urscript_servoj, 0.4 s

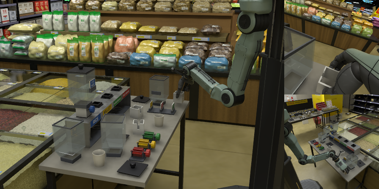R joints 72 7 104 -21 -75 61, 210 -559 798, 27 -22 -94, -61 -79 1, 52, tips 19 19 149, 31 90 150, 8 91 150, -14 48 74. Torso joints 603. Base. Camera 1031 1436 1512, -26 -91 -32, -96 28 -1
servoj([1.2589, 0.1256, 1.8110, -0.3654, -1.3005, 1.0697])
rq_move(140)
set_thumb([0.019, 0.019, 0.149])
set_index([0.031, 0.090, 0.150])
set_middle([0.008, 0.091, 0.150])
set_ring([-0.014, 0.048, 0.074])
set_torso([0.603])
set_base([0.000, 0.000, 0.0000])

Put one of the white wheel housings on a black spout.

servoj([1.2082, 0.1935, 2.0144, -0.3817, -1.5711, 1.0094])
rq_move(172)
set_thumb([0.021, 0.045, 0.144])
set_index([0.030, 0.075, 0.148])
set_middle([0.008, 0.078, 0.147])
set_ring([-0.014, 0.050, 0.070])
set_base([0.000, 0.000, -0.0002])
